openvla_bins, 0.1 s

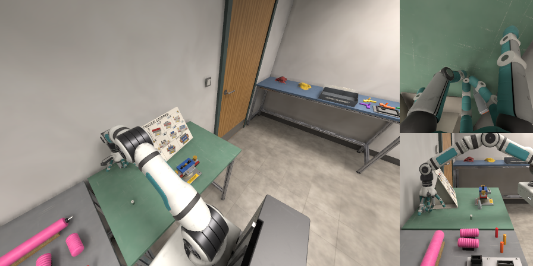R -505 216 903, 0 78 62, -14 -62 77, 7, tips 0 -12 146, 99 -32 141, 7 9 146, -7 10 146, -96 -31 142. Base. Camera 771, 0 -78 -63

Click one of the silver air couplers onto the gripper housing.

130 122 121 130 128 131 0 128 128 128 128 128 128 128 128 128 128 128 128 129 129 128 128 128 128
